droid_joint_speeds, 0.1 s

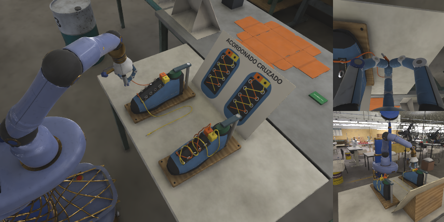R joints 31 40 67 106 -48 56 -10, 515 144 91, 14 5 -99, 42 90 11, 1, tips 0 -10 133, 10 5 133, -4 2 133. Torso joints 453. Base. Camera 282 -611 856, 31 53 -79, 86 -51 0

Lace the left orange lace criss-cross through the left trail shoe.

[1.01, -0.25, 0.74, 0.50, -0.28, -0.39, -1.20, 1.00, 0.000, 0.000, 0.000, 0.000, 0.000, 0.000, 0.000, 0.000, 0.000, -0.004, 0.000, 0.000, 0.00]
